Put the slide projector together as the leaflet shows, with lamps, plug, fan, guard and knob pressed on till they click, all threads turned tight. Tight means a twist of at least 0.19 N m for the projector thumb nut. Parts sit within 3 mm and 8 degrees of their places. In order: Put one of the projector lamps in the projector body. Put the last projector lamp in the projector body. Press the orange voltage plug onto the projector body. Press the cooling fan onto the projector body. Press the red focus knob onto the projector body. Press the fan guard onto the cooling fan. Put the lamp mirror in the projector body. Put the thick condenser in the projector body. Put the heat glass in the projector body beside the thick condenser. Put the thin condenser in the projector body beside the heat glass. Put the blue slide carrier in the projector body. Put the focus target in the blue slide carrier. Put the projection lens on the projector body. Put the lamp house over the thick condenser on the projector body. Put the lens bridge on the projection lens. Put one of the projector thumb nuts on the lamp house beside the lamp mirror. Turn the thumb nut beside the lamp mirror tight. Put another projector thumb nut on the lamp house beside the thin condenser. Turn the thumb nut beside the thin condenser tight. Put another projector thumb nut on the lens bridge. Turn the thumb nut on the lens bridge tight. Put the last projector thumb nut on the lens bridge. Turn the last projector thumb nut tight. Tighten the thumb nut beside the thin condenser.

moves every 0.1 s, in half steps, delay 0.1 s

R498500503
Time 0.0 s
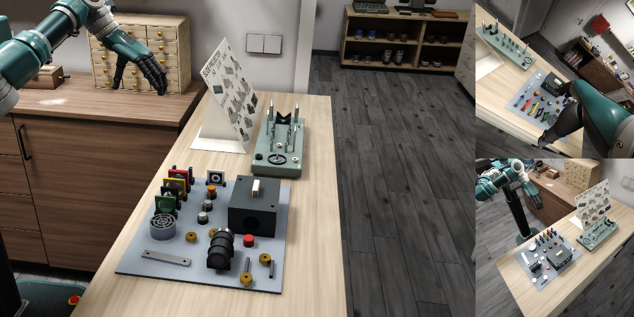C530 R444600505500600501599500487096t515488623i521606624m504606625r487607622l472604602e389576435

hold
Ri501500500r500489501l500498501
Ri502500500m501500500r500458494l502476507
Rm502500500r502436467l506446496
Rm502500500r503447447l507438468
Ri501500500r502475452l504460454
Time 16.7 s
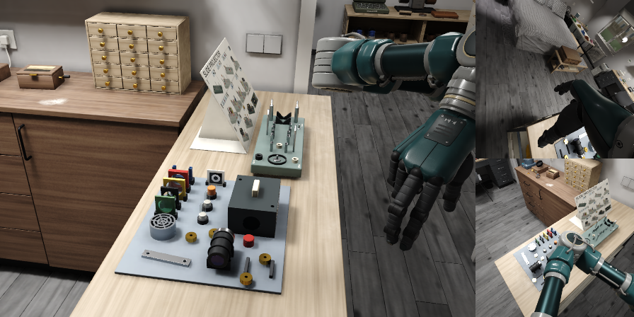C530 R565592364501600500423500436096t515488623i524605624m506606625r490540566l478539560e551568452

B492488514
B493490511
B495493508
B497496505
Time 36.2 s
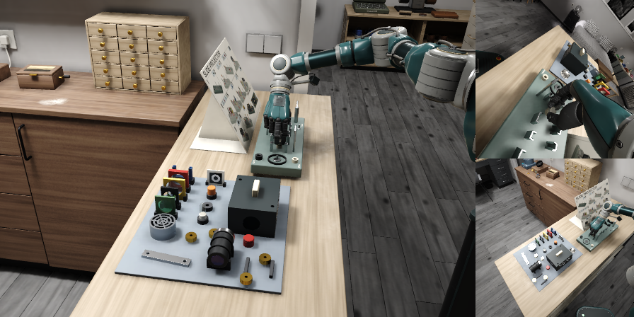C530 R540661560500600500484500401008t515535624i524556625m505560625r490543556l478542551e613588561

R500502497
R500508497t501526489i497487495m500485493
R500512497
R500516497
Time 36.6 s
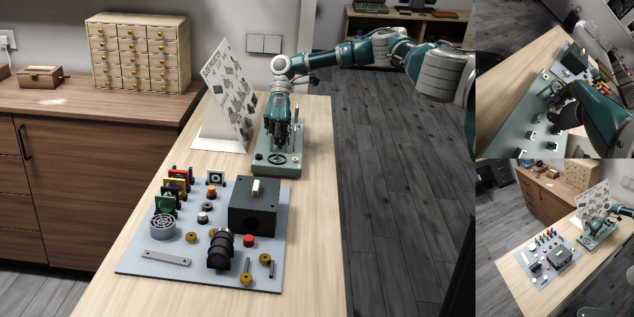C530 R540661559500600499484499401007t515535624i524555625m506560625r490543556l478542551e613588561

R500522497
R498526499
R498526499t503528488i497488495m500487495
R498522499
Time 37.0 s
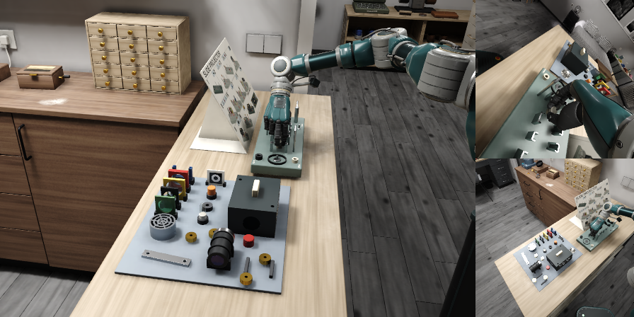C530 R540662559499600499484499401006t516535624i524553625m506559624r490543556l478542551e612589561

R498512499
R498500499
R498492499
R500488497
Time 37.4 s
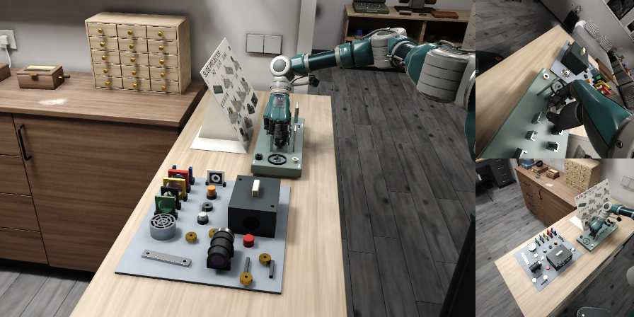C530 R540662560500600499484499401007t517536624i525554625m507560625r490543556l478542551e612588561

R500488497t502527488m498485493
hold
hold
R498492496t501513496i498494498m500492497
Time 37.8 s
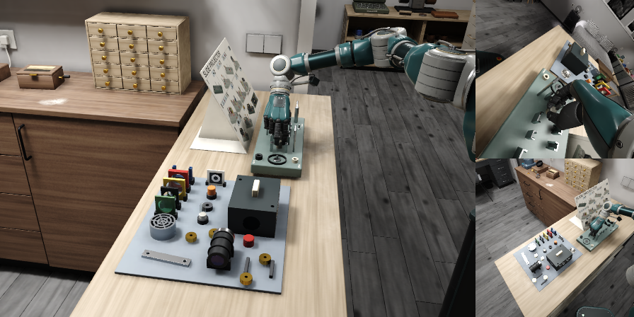C530 R540661560500600500485500401005t516536624i525553625m504560625r490543556l478542551e613588561

R496494495t500499500i500501500m501500500
Rt500498500i500502500m501501500
R498496496t500498500i500503500m501502500
Rt500498500i500503500
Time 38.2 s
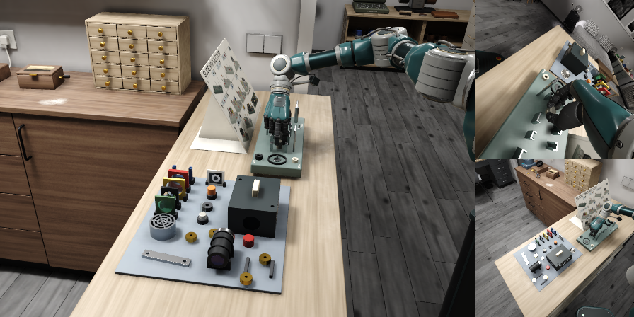C530 R540661559500600500484500401011t517533625i525556625m505562626r490543556l478542551e613588561

Rt500498500i500503500m501503500
Rt499492500i500512500m501508500r500499504l500499503
Rt499493500i500512500m501506500
Rt499495500i499509500m500503500r500498507l501498506
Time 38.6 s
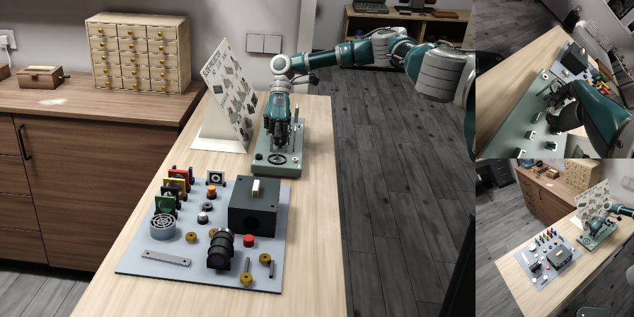C530 R540661560500600500484500401027t516526625i525567625m507569626r490542559l478540553e613588561

Ri498505500m500499500l501499504
Ri498501500r500500503l500500503
Ri499499500r500500502l500500502
Ri500498500r500500502l501499502
Rl501499502
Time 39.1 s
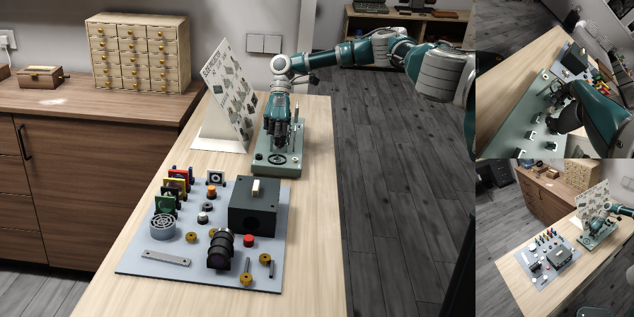C530 R540661560500600500484500401027t515526625i523568625m506568626r490541565l479539559e613588561

hold
Rr500499501l500500501
hold
R500490497
R500472497
R499448494i500501500m500501500
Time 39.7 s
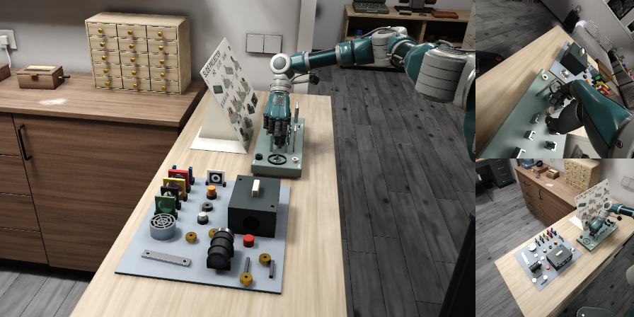C530 R540659560500600500484500401027t515526625i523568625m506568626r490540566l478539560e613587561

R494428491
R480424477500498500500
R455440453500496500500
R434462435500494500500
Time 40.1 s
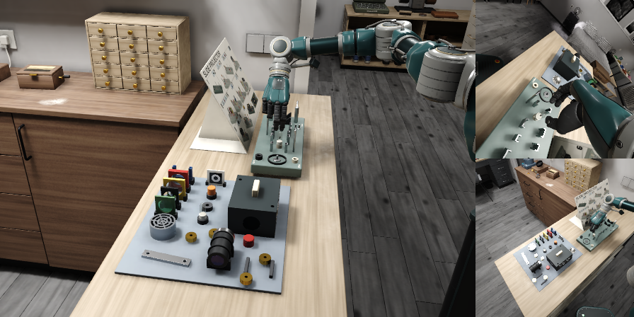C530 R533643553500600500486500401028t515526625i523568625m506569626r490540566l478539560e612582561

R423484426500492500500
R423496423500492500500
R425500420500492500500
R429500418500492500500
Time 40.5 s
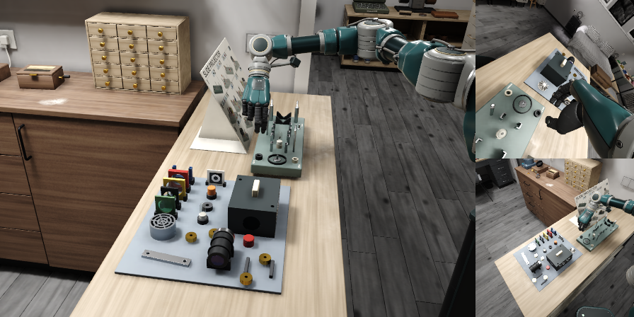C530 R516643537500600500493500400028t515526625i523568625m506569626r490540566l478539560e597582559

R433500416500492500500
R434502415500494500500
R438502413502494501500
R444504409500492503500
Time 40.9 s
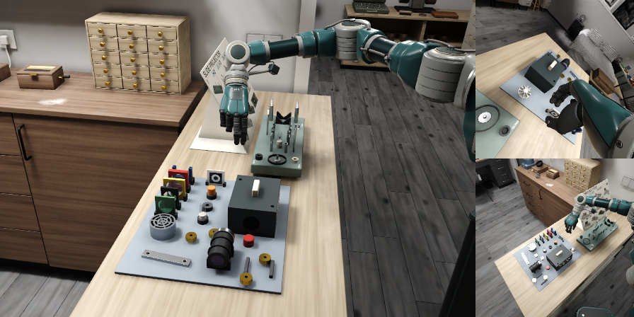C530 R504643521501600500497500400028t515526625i523568625m506569626r490540566l478539560e580582554

R449504406499492502500
R456504403500492500500
R461506400500492500500
R464506399500494503500
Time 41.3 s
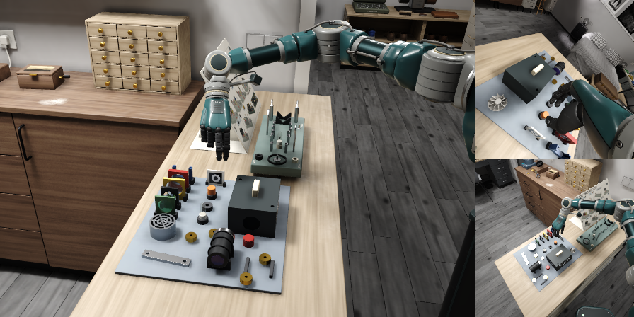C530 R492645498501600500504500400028t515526625i523568625m506569626r490540566l478539560e565581546

R468506400500494503500
R471508403499492502500
R474510409499494502500
R477518427500496500500
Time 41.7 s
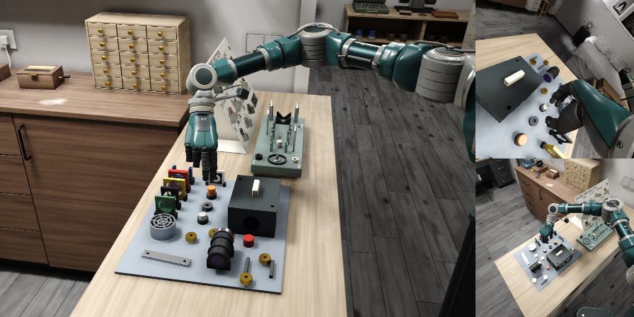C530 R485648478500600500508500400028t515526625i523568625m506569626r490540566l478539560e553581535

R488530453500496500500
R495534476
R500526493
R501514498
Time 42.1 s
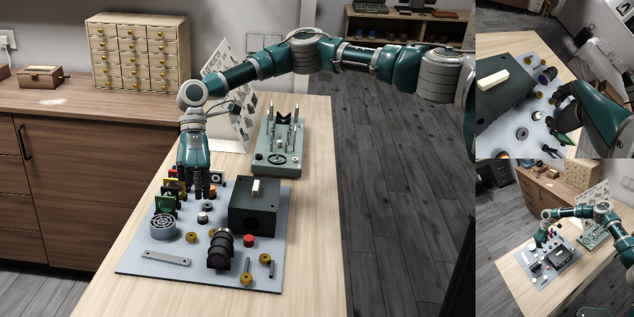C530 R483654473501600500510500400028t515526625i523568625m506569626r490540566l478539560e548583530

R504506498
R504502498
hold
hold
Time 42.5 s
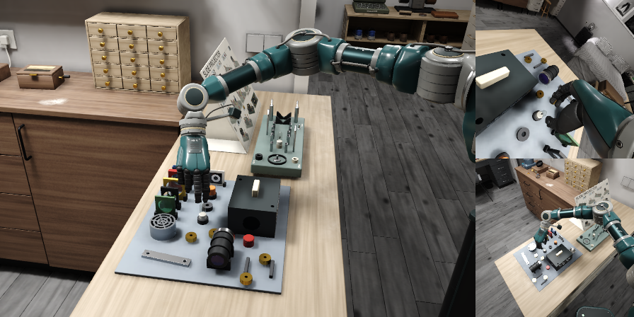C530 R483655473500600500510500400028t515526625i523568625m506569626r490540566l478539560e548583529

hold
hold
hold
R506496502
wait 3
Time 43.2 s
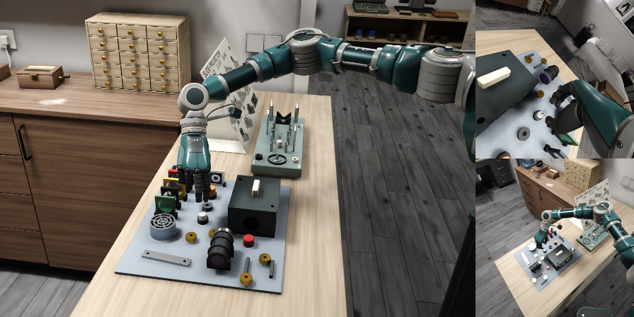C530 R484655474500600500510500400028t515526625i523568625m506569626r490540566l478539560e549583530

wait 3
R509514502
R510532503
R509540502
R506542499
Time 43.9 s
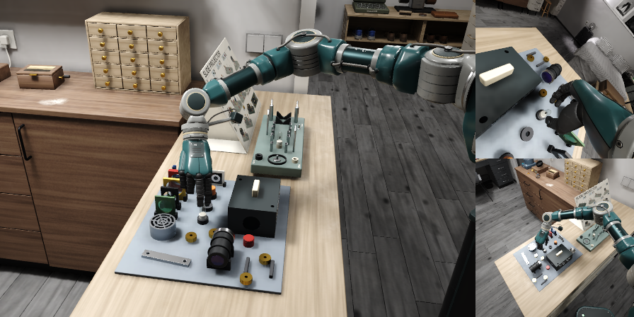C530 R485662474500600500510500400028t515526625i523568625m506569626r490540566l478539560e548585529

R504540498e487508485
R503538500e489506484
R503526500
R504518501
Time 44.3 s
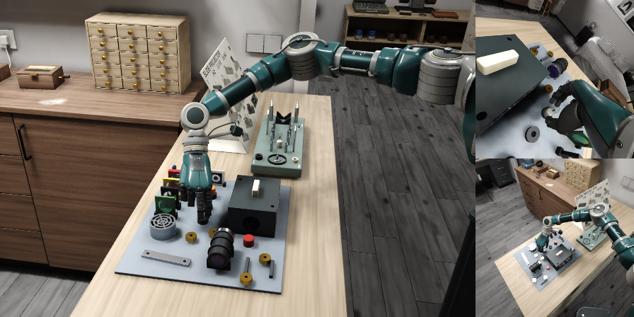C530 R485669474501600500510500400028t515526625i523568625m506569626r490540566l478539560e547586527

hold
R503500500
hold
Rt500505500i500496500m500494500
hold
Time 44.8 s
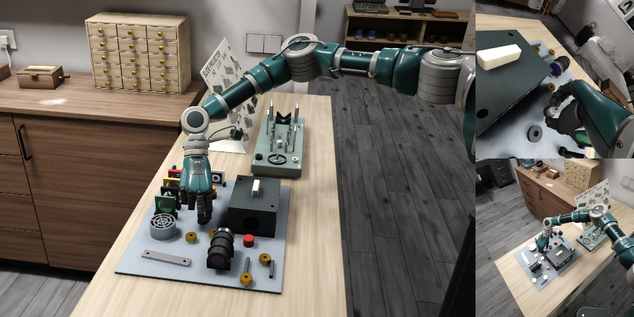C530 R485670474500600500510500400026t515526625i523568625m506568626r490540566l478539560e546586527

Rt500505500i500496500m500494499
Rt499505500i500496500m500494499
Rt499505500i500496500m500494500
Rt500505500i500496500m500495500
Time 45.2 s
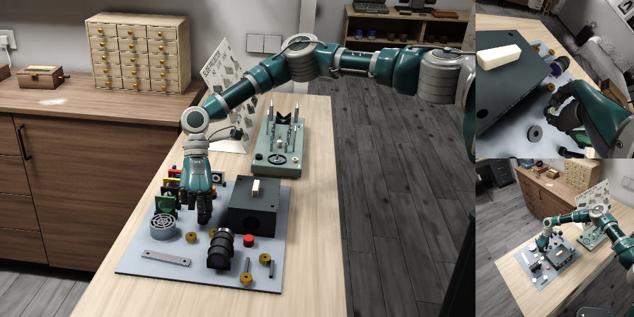C530 R485670474500600500510500400014t515532625i523562625m507561626r490540566l478539560e546586527

Rt500500499i500495500m500501499
Ri500495500m500501499
Ri500495500
hold
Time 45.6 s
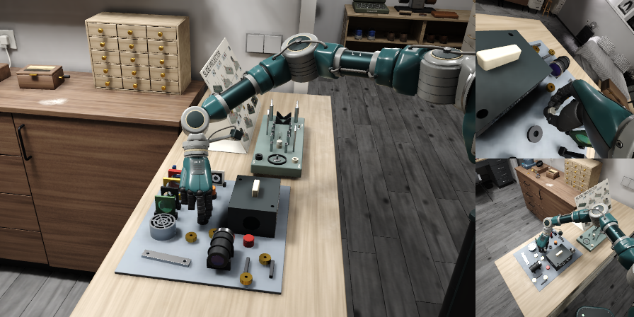C530 R485670474500600500510500400013t515532624i524558626m507562625r490540566l478539560e546586527

Rt500506499i500499499m500497499
Rt501509498i499498498m499496498r500500497l501500497
Rt501507499i499499499
Rt501507498i499497499r500500497
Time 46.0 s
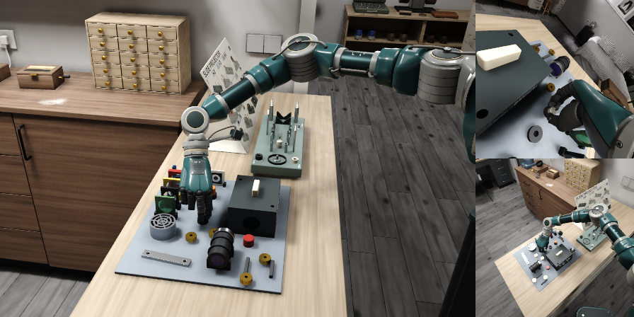C530 R485670474500600500510500400011t515534624i523558625m506561625r490540563l479539557e546586527

R504498498t501508498i499496499m500496499r500500497l501501497
hold
Rt500508498i499495499r500500497
R503490500m500495498r500501497l500500498
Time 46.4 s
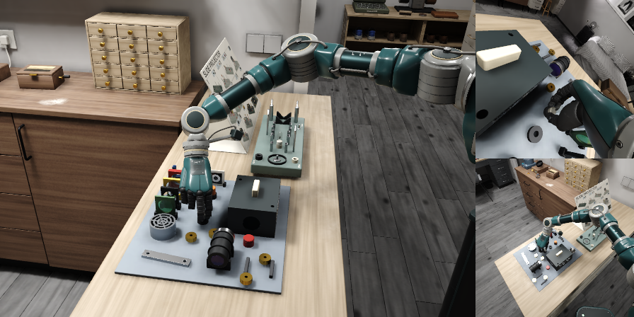C530 R485670474500600500510500400010t515534624i523557625m506561625r490540560l479540554e546586527

R503476500l500500498
R504456501
R508436503t500509497r500501498l500501498
R521426516500498500500
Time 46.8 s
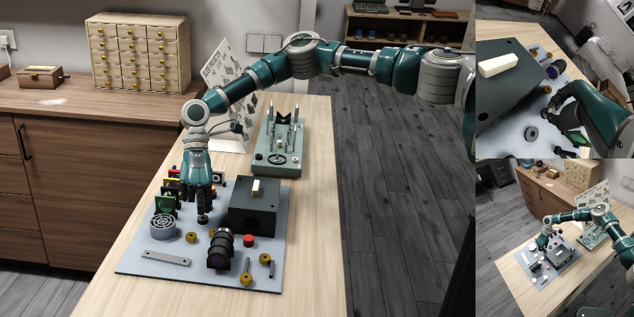C530 R485659475500600500510500401010t515534624i523557625m506561625r490541558l479540552e548584530

R540426536500494500500t500510497r500501498
R560434553500492500500i499495498m500494498r500501499l500501499
R573446566500492500500t501512496i499494497
R577458571500492500500t501513496m500493497r499501499
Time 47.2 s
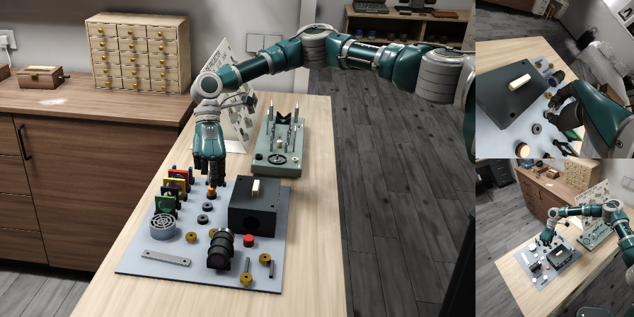C530 R496648485500600500515500401010t515534624i523557625m506561625r490542557l478541551e561582542

R578464572500490500500r499501499
R578470572501490498500
R580476574500490497500
R581484575500490497500
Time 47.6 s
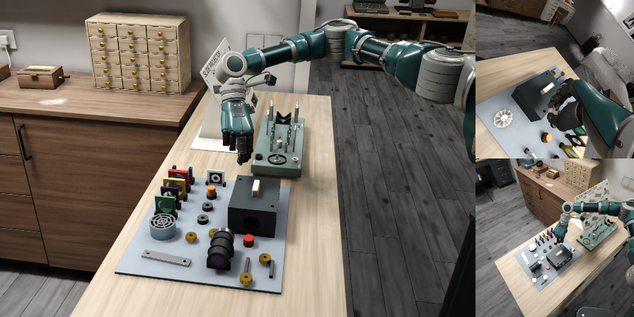C530 R514640503500600500522500403009t515534624i523556625m506561625r490543556l478541551e578581553

R583492576500490500500
R581502575500490500500
R581510575501490498500
R580520574501490498500
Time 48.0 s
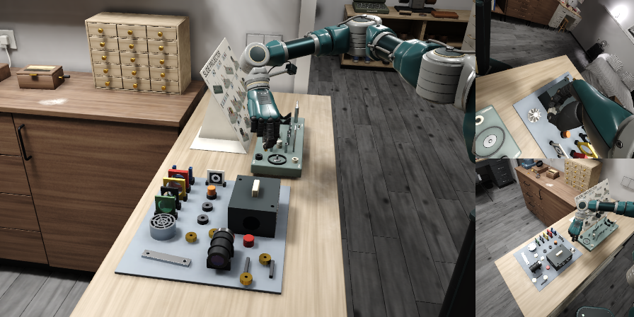C530 R529641517499600500528500404009t515534624i523556625m506561625r490543556l478541551e596579559

R577528574501490498500
R573530569500490497500
R568532562501492498500
R554536549500494500500
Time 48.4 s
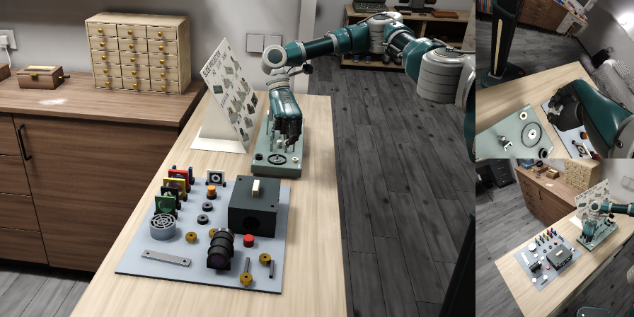C530 R545647532500600500535500406009t515534624i523556625m506561625r490543556l478541551e610578561

R534542531500496500500
R516540515
R505528504
R501516498
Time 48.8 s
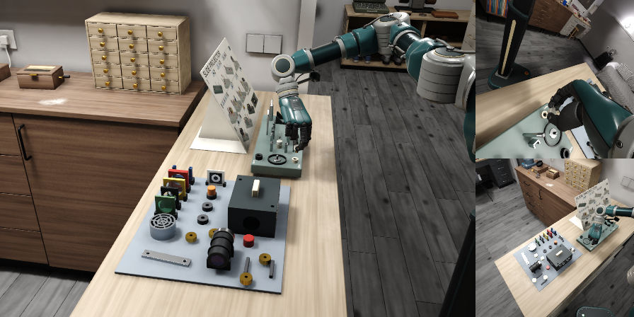C530 R550655537500600499536499407009t515534624i523556625m506561625r490543556l478541551e613579561

R500508497
hold
hold
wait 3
R499500494
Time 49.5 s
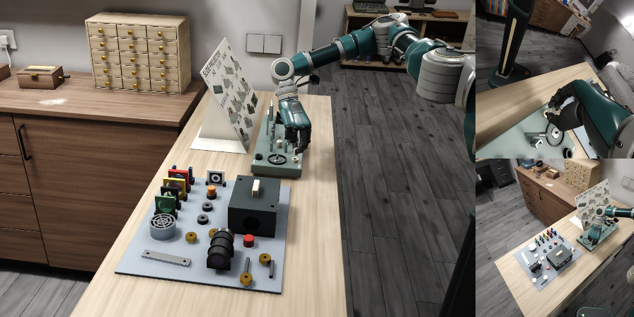C530 R550656537500600500536500407009t515534624i523556625m506561625r490543556l478541551e612579561

Re503542500
Re506542499
hold
hold
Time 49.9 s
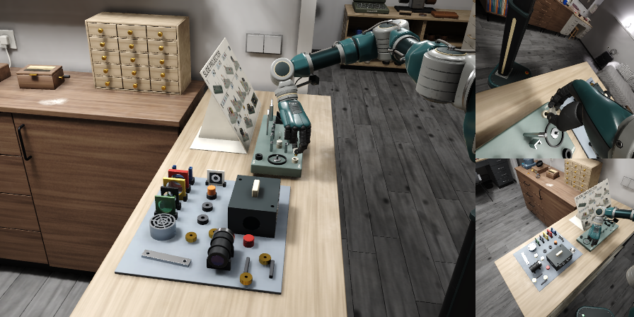C530 R550656537500600499536499407009t515534624i523556625m506561625r490543556l478541551e614584561

hold
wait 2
R498510499
R498520499
R498520499
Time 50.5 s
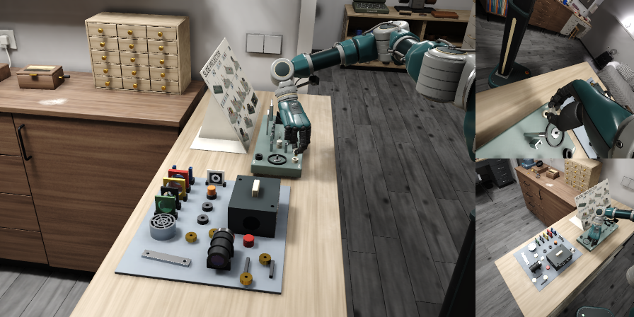C530 R550658537500600499536500407009t515534624i523556625m506561625r490543556l478541551e613584561

R498514499
R501508498i499496499m500493497
R502504497
hold
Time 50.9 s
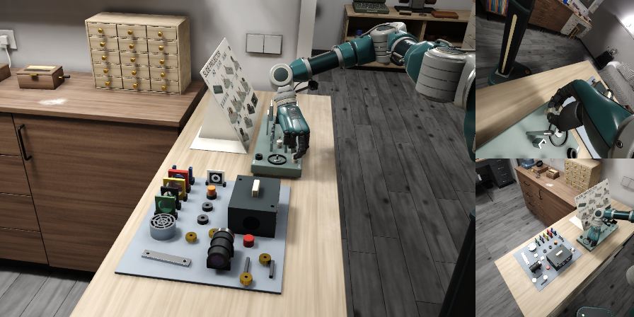C530 R550661537500600499536500407010t515534624i523557625m506561625r490543556l478541551e612585561

R500500497
Rt500508498i500497499m499494498
hold
Rt501510497i499496499m500493497
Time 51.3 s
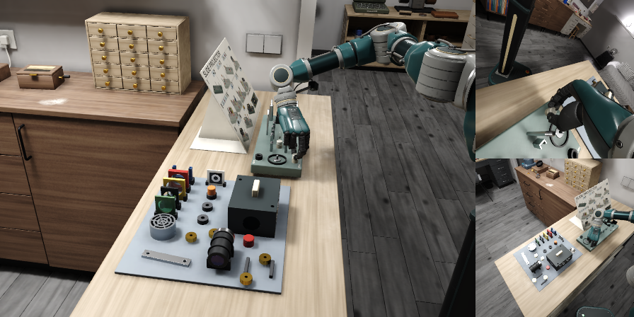C530 R549661537500600499536500407010t515534624i524557625m506561625r490543556l478541551e612585561

Rt501517494i498493497m500490495
Rt501518494i498492497
R500502497t501519493i499491497m499489495
R500506497i499492497
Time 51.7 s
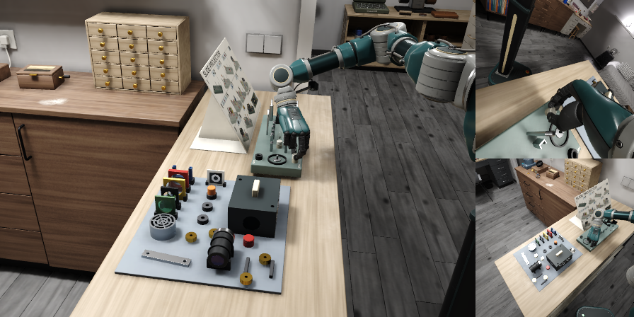C530 R549661537500600499536500407009t515535624i523556625m506561625r490543556l478541551e612585561

R500512497
R500516497t501519493m500488495
R500522497t502522491i498492497m500487494
R500524497t502525490i498491497m500486494
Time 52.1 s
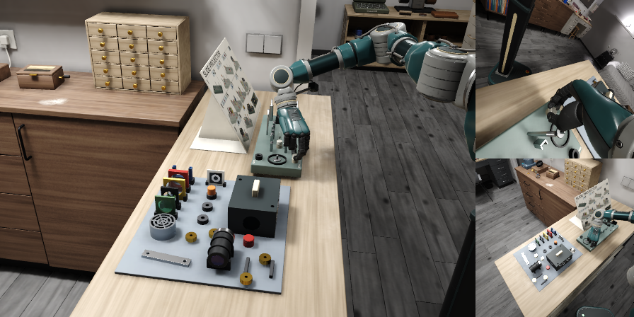C530 R550662537500600499536500407007t515535624i524554624m506560624r490543556l478541551e611585561

R498522499t502527489i498490496m499487495
R497518500
R497508500
R497498500
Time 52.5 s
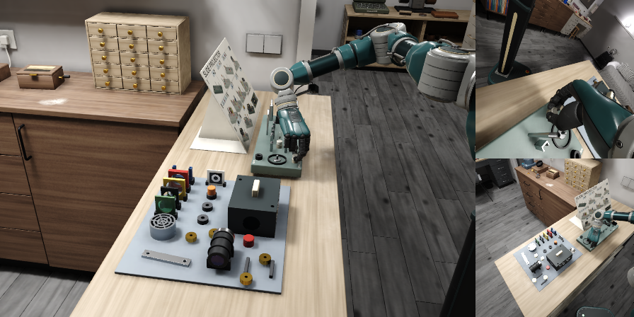C530 R550663537500600499537499407005t517535624i524552624m505559623r490543556l478541551e611586561

R498490499
R498484496
R498484496502500501500i497490496m501484493
Rm501482491
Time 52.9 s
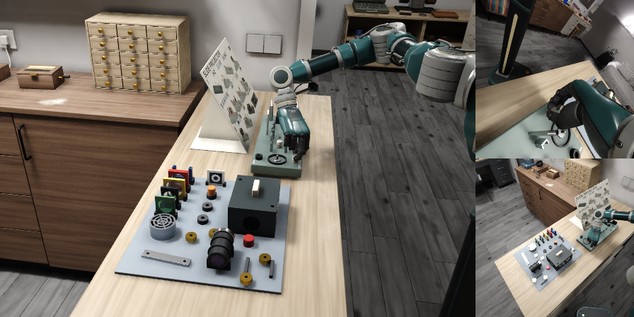C530 R550661538500600500537500407003t518539623i524551623m505562626r490543556l478541551e612585561

Rm500480490
hold
Rt499518493i498494497m499485493
R496494495t500506498i500499499m502494497
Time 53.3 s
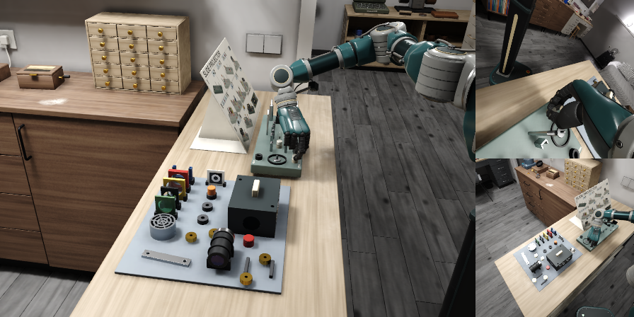C530 R550661538500600500537500407001t519539623i523550623m503561626r490543556l478541551e612585561

R496498495t500498500i501502500m503501500
Rt499497500i501502500m502502500
Rt499497500i500503501m501502500
Rt499497500i500504501m501503500
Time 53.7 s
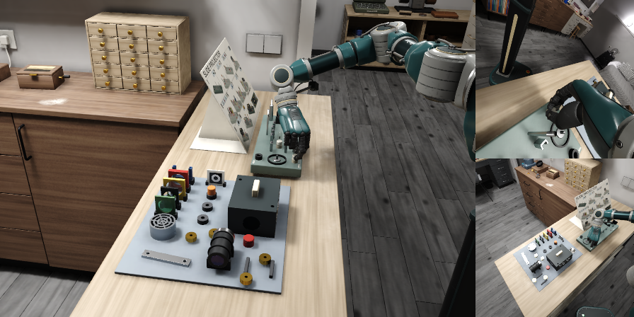C530 R550661537500600500537500407007t520536624i524552623m506564626r490543556l478541551e612585561

Rt498494500i500509501m501505499r500499501l500499501
Rt497491500i501516501m501507499r501497503
R498500496t497492501i500516501m500503499r500498506l501498505
Rt497495501i500509501m500499500r500499504l501499504
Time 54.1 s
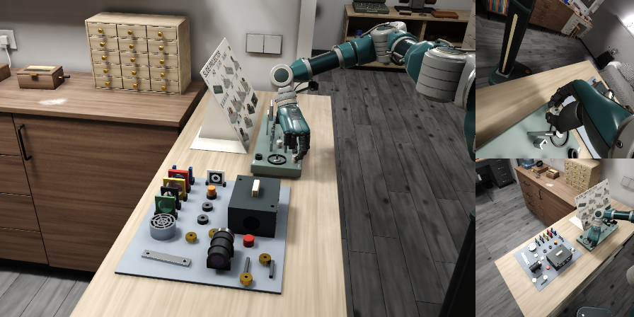C530 R549661537500600500537500407022t518529624i524563624m507569626r490541558l478541552e612585561

R500496497t498496501m500499500r500500503
R492482491t499497500i500501500m500501500r500500502l500501503
R479468484500502500500r500500502l500500503
R455466470500506500500r500500502
